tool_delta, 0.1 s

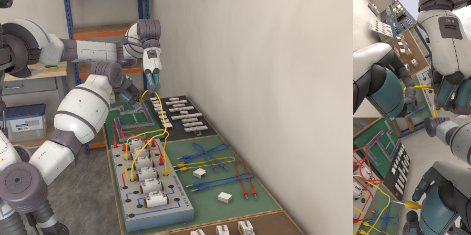R -156 515 1374, 55 81 20, -15 -14 98, 12, tips 24 35 133, 26 80 135, 8 54 93. L -111 465 1377, 0 100 -3, -24 3 97, 0, tips 25 -49 133, 28 -63 134, 9 -56 78. Base. Camera 843, -1 38 92, 100 4 0

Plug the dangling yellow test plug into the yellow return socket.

R500500501500500500501t499500500i500500500m500500500 L500500500500500500501t503478487i505519486m500500501 B500500500
